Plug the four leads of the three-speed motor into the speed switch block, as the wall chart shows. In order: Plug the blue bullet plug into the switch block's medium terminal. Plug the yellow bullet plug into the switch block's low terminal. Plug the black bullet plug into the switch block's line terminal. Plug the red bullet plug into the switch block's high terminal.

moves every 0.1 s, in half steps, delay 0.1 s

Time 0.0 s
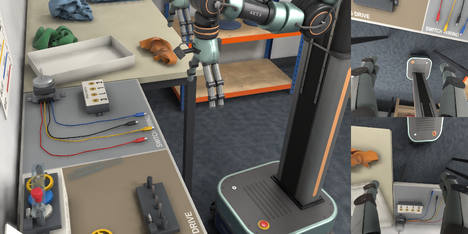C534 R504627571500600500540500408126t500425646i512574647m488574647e575594598 L519627471500600500460500592126t500575645i512426647m488426647e590588501

R502498500 L502498500
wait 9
B501504501
B503513502
B506527504
B509541506
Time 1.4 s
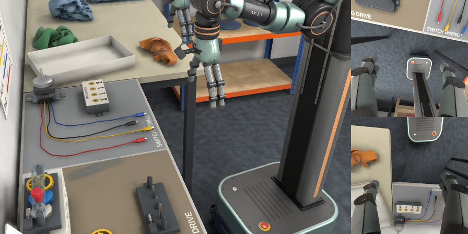C534 R504628569500600499541499409126t500425646i512574647m488574647e575594596 L520627469500600499459501591126t500575645i512426647m488426647e591588499

B512553509
B514561510
B514564511
B514564511
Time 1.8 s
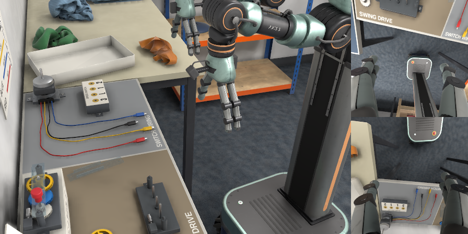C534 R509627542500600500543500410126t500425646i512574647m488574647e578594574 L527628442500600500457500590126t500575645i512426647m488426647e596588478

B513561510
B512554509
B510546508
B508534506
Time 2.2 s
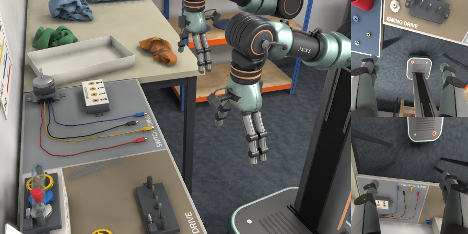C534 R515627515500600500545500411126t500425646i512574647m488574647e583594548 L536628415500600500455500589126t500575645i512426647m488426647e604588453

B505522503
hold
hold
hold
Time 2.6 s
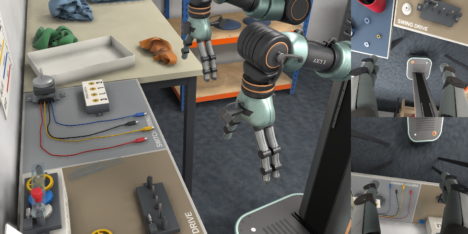C534 R517627506500600501546501411126t500425646i512574647m488574647e585594538 L539628406500600501454500589126t500575645i512426647m488426647e607588443

hold
hold
hold
hold
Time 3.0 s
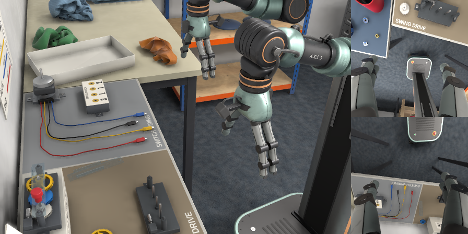C534 R516627508500600500546500411126t500425646i512574647m488574647e585594538 L538627409500600500454500589126t500575645i512426647m488426647e607588443

hold
hold
hold
R499498504500504500500t500501500i500499500m500499500
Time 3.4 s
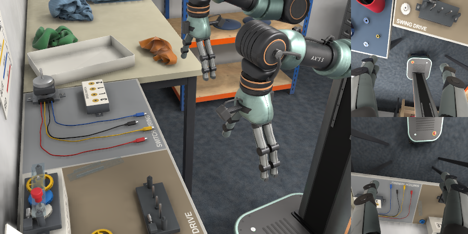C534 R517627507500600500546500411126t500425646i512574647m488574647e585594538 L538627408500600500454500589126t500575645i512426647m488426647e607588443

R496498501500512500500t500510500i500490500m500490500
R485498503500530500500t500512500i500488500m500488500
R474498507500550502500t500511499i500489499m500489499
R461498513500570502500t500508499i500490499m500490499
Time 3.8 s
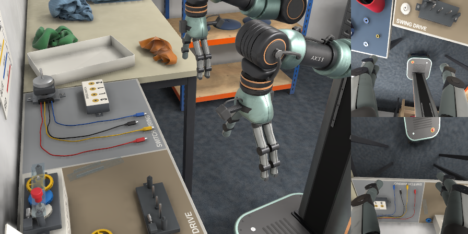C534 R514627508500600500533500405111t500435646i512563647m488563647e583594539 L538627408500600500454500589126t500575645i512426647m488426647e607588443

R454500516500582500500t500506500i500489500m500489500
R450500517500592498500t500506500i500488500m500488500
R450500517500594500500t500506500i500488499m500488499
R448500517500594500500t500507500i500488495m500488495
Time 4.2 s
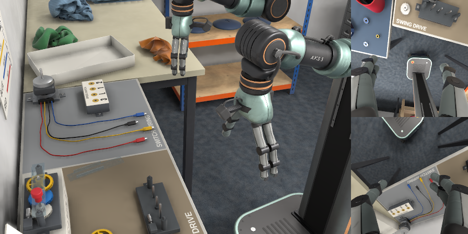C534 R505628511501600501475501403089t500444646i512550647m488550647e573594544 L538627408500600500454500589126t500575645i512426647m488426647e607588443

R448500517500592500500t500508500i500488489m500488489
R448500517500594502500t500509500i500487486m500487486
R450502517500594502500t500509496i500489489m500489489
R452504516500594502500t500509492i500489494m500489494
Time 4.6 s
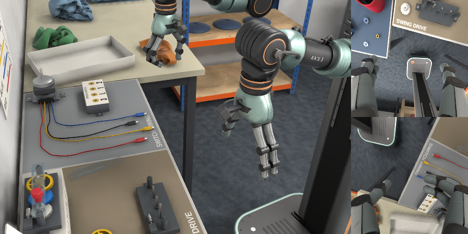C534 R493628514501600500421501439063t500453645i512533634m488533634e562592549 L538627408500600500454500589126t500575645i512426647m488426647e607588443

R452506516500592500500t500509489i500490498m500490498
R455508514500592500500t500512487
R455508514500594502500t500510491i500495500m500495500
R459510513500594502500t500508495i500495500m500495500
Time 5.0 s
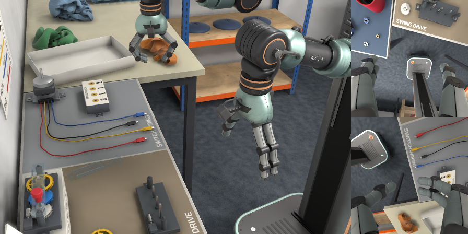C534 R483630517501600500400501500038t500467632i512522631m488522631e553589552 L538627408500600500454500589126t500575645i512426647m488426647e607588443

R461512511500594502500t500506499
R467514512500592502500t500505500
R470516511500592502500t500508500
R476518508500586500500t500506500
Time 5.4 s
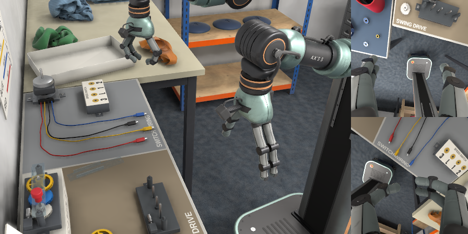C534 R475633520500600500421500561027t500475629i512518631m488518631e548586553 L538627408500600500454500589126t500575645i512426647m488426647e607588443

R483516505500576500500t500502500
R491514504500560500500t500500499i500498499m500498499
R495510503500542502500t500502500i500501500m500501500
R498504502500526502500t500502500i500501500m500501500
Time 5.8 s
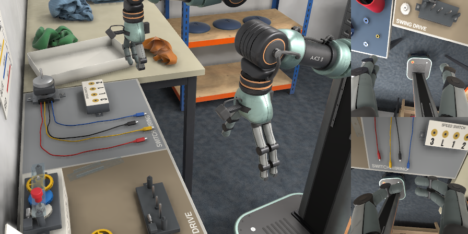C534 R472637521501600500460501592022t500479629i512517630m488517630e545584552 L538627408500600500454500589126t500575645i512426647m488426647e607588443

R500500502502512500500i500501500m500501500
R502498500500504500500
R502498498500502500500
hold
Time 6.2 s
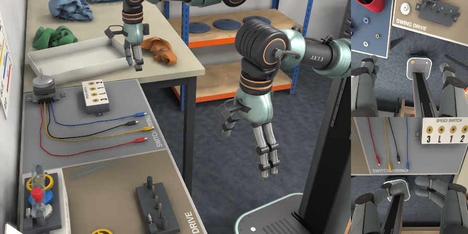C534 R471638521500600500468500595021t500480629i512518630m488518630e544584552 L538627408500600500454500589126t500575645i512426647m488426647e607588443

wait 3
R504496501
R506496499
hold
hold
